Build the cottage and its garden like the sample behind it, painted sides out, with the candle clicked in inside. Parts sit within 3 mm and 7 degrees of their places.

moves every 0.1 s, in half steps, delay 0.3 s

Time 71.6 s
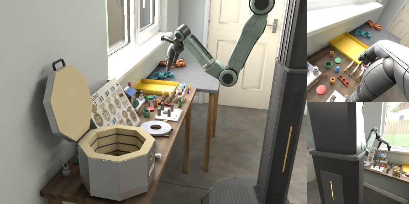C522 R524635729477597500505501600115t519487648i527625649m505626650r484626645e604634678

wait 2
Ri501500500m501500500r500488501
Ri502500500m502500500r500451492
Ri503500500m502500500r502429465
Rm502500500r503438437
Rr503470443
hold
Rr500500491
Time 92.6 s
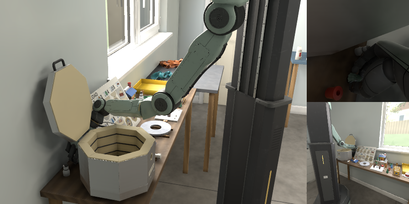C522 R415703580464592516460500409018t519535649i531577650m508568651r486548580e515624561

R516476511494508495500t500507498i499495499r500500497
R525466516490514494500r500500497
R533460520487520491500t501504499i499496499m500497499r500501497
R537460521484526489500t501505499r500501497
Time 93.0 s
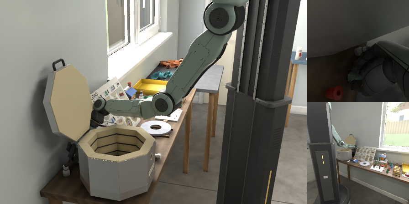C522 R416702580465592515458499409013t519540649i531575650m508569649r486548576e516625561

R538462520482528490500t501506499i499495499r500501497
R543466518484530491500t501507498r500501497
R545466518484532494500i500495498m500497499r500501497
R554464517485532495500t500508498i499494498r500501498
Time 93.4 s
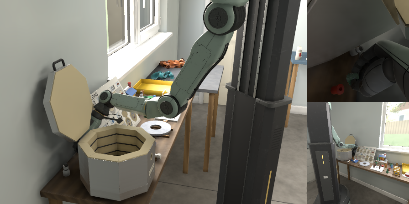C522 R423694584473596511445494417009t519542648i530573650m508567649r486549572e522627561

R561460521490530497500t500507498r500502498
R567460529494532500500
R573464541499532502500
R572472554502530501500
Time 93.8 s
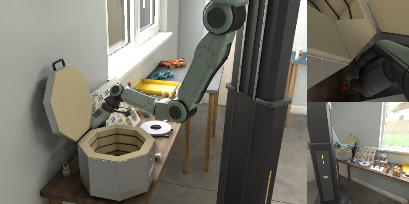C522 R433686588479598504427487433007t519543648i531573649m508566649r486550568e533632558

R569478564504532501500
R567484573506532500500
R566488580506532500500
R566490583506534500500
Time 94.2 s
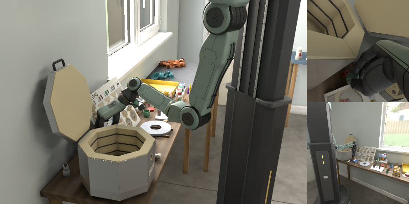C522 R449678597479598507413485453007t519543648i530573650m508566649r486552567e545636552

R565490584507534498500
R563492583508532497500
R563492583508534497500
R562492585508534497500
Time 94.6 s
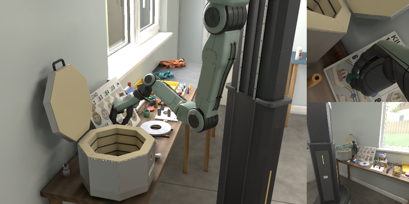C522 R464675614481597515404485476007t519543648i530573650m508566649r486552567e552637549

R562494585508534494500
R563494586508534494500
R565494584507534495500
R565494584505536494500
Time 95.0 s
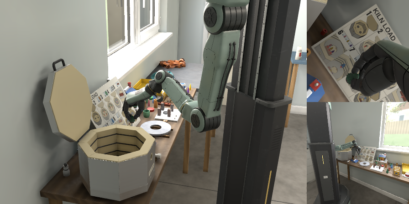C522 R478673632488597523401488500007t519543648i530573650m508566649r486552567e554637549

R565494584507536492500
R563494586507534492500
R565496584504534493500
R563496586504536493500
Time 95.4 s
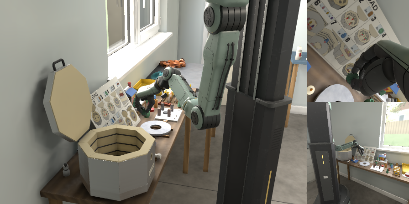C522 R493671651498596528404491526007t519543648i530573650m508566649r486552567e554637553

R563498586505536491500
R566498586505536491500
R565496584504536493500t500507498i499494498m500499500
R563496586504536493500
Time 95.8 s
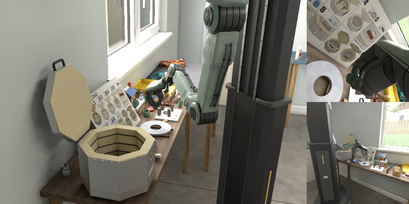C522 R507670669510595529414494550007t519543648i530573650m508566649r486552567e554635561

R562498585502536491500
R562498582502534491500
R557498575501530493500
R541498556501522493500
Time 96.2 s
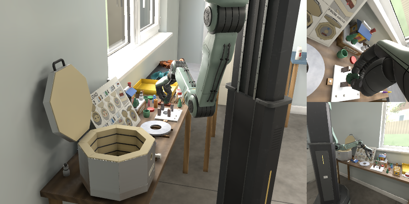C522 R522670687523594526430497572007t519543648i530572649m508566649r486552567e553632572

R527498536502516494500
R513498519
hold
hold
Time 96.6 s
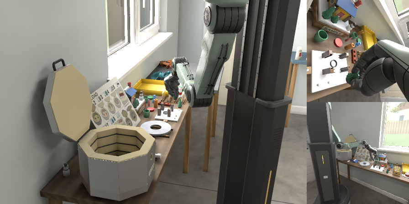C522 R535670702532593519448500586007t519543648i530572649m508566649r486552567e552626584

hold
R500502500
R500508500e500508500
R500522500e500522500
